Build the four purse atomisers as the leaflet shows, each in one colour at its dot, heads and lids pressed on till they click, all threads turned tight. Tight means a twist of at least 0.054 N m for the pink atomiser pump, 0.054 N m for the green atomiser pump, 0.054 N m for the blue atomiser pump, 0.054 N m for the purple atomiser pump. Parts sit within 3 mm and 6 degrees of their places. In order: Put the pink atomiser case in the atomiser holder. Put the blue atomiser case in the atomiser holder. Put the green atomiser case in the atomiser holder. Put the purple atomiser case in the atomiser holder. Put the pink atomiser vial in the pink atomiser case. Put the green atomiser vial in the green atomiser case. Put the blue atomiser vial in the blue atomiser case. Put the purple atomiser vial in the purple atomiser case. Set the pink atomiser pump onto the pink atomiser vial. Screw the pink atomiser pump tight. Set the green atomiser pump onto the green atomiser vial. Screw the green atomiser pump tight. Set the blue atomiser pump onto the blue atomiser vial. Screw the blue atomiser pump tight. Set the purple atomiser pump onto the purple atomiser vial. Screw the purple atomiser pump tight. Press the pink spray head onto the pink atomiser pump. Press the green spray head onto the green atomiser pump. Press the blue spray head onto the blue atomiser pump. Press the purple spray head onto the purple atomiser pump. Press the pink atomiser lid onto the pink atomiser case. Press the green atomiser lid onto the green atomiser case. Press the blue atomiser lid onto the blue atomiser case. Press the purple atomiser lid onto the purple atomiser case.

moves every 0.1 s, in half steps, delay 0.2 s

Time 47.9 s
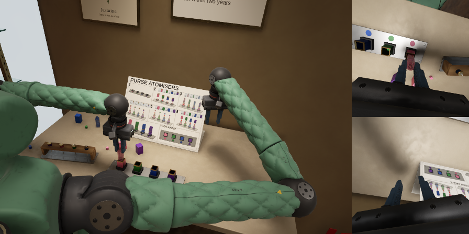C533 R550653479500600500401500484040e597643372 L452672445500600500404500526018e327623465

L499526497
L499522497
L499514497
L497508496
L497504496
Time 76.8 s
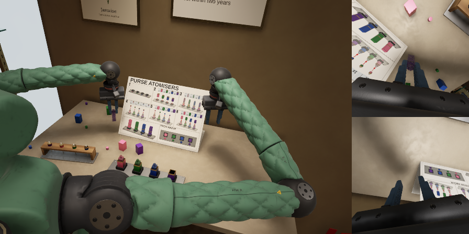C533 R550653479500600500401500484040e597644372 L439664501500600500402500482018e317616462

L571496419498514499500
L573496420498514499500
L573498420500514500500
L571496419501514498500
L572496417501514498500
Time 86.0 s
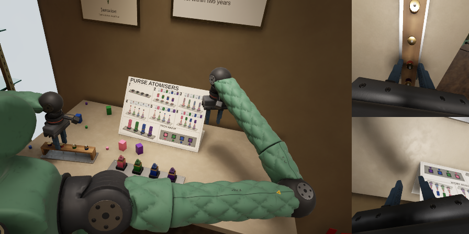C533 R550653479500600500401500484040e597644372 L384682462500600500476500403036e261622437

hold
hold
hold
L498498499500500500472
hold
hold
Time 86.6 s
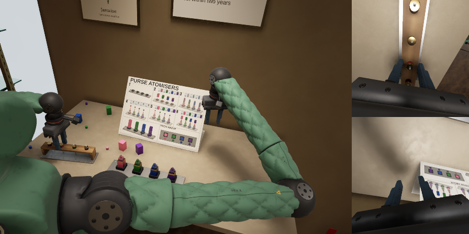C533 R550653479500600500401500484040e597644372 L384682462500600500476500403036e260622437

L499496497
hold
hold
L499488497
L499468497
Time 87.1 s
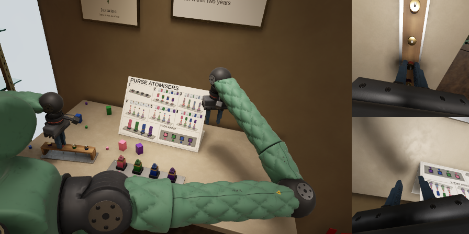C533 R550653479500600500401500484040e597644372 L384682462500600500476500403016e260622437

L499440497
L498412499
L509408495500492500500
L525430490500480500500e530458517
L539456488500470500500e541464525
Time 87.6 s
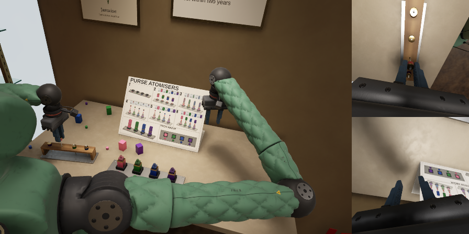C533 R550653479500600500401500484040e597644372 L385665462500600500479500402016e261613436

L546478487500464500500
L547494485500464500500
L547496485501464498500
L546496485501464498500
L546496485500464500500
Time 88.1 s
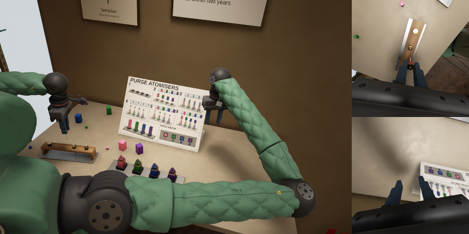C533 R550653480500600500401500484040e597644372 L397659459500600500511500401016e272606443

L547498485500462500500
L547498485501462498500
L547498485501464498500e551486523
L547498485500464500500
L547496485500464500500
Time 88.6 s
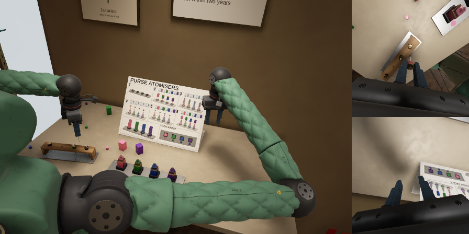C533 R550653479500600500401500484040e597644372 L409659456500600500542500409016e285602449

L547496485501464498500
L547498485501462498500
L546498485500462500500
L548496484500464500500
L547496485500464500500
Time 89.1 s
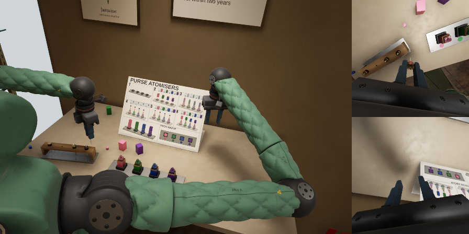C533 R550653479500600500401500484040e597643372 L423659452500600500571500429016e298597454

L546498485500464500500
L547498485501464498500
L547498485501464498500
L547496485500462500500e558482509
L546496485500464500500
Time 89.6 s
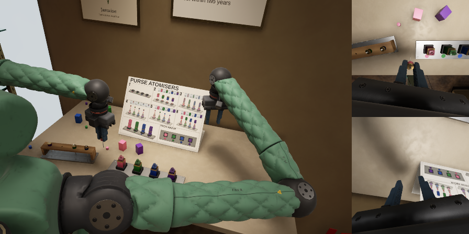C533 R550653479500600500401500484040e597643372 L438659449500600500592500462016e312593457

L543498485501466498500
L537502489501470498500
L531504491500476500500
L522506491500482500500
L517510493500486500500
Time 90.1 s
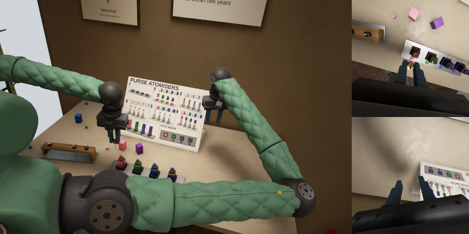C533 R550653479500600500401500484040e597643372 L450660446500600500600500491016e325589458

L509510495500492500500
L502506496
hold
hold
hold
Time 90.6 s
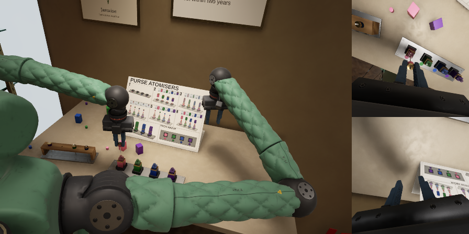C533 R550653479500600500401500484040e597643372 L452663445500600499600500498016e328589459

L500506496
L500516496
L500524496501498498500
L499530497
L498534499
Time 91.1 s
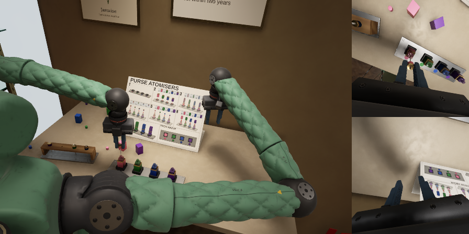C533 R550653479500600500401500484040e597643372 L452667445500600500600500499016e328591459

L498532499
L499528497
L499524497
L499516497
L497510496
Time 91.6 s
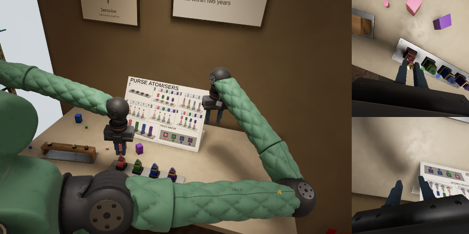C533 R550653479500600500401500484040e597643372 L453675445500600500600500499016e329596461

hold
hold
L498500499
hold
hold
L499500497502516501500
